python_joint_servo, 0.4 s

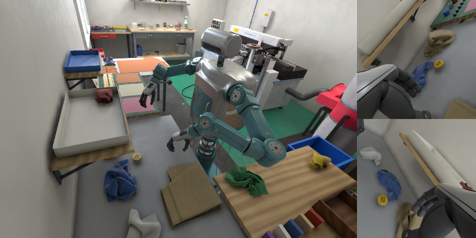R joints 66 36 -53 125 49 -88 42, 461 -88 290, 9 5 -100, 87 49 10, 40, tips 15 20 124, 21 74 125, 4 74 125. L joints 26 72 -20 136 63 -71 28, 397 275 238, 0 0 -100, -92 40 0, 40, tips 15 -19 124, 21 -74 125, 4 -74 125. Torso joints 358. Base. Camera 663 806 860, -34 -73 -59, -92 37 7
right.servo_j([1.158, 0.630, -0.930, 2.182, 0.860, -1.529, 0.742])
right.gripper.move(0.040)
right.move_thumb(0.015, 0.020, 0.124)
right.move_index(0.021, 0.074, 0.125)
right.move_middle(0.004, 0.074, 0.125)
left.servo_j([0.460, 1.255, -0.341, 2.371, 1.096, -1.236, 0.493])
left.gripper.move(0.040)
left.move_thumb(0.015, -0.019, 0.124)
left.move_index(0.021, -0.074, 0.125)
left.move_middle(0.004, -0.074, 0.125)
torso.move(0.358)
base.move(0.000, 0.000, 0.000)

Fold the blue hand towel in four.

right.servo_j([1.113, 0.619, -0.966, 2.148, 0.835, -1.472, 0.690])
right.move_thumb(0.015, 0.019, 0.124)
left.servo_j([0.481, 1.246, -0.341, 2.366, 1.105, -1.254, 0.493])
left.move_index(0.021, -0.075, 0.125)
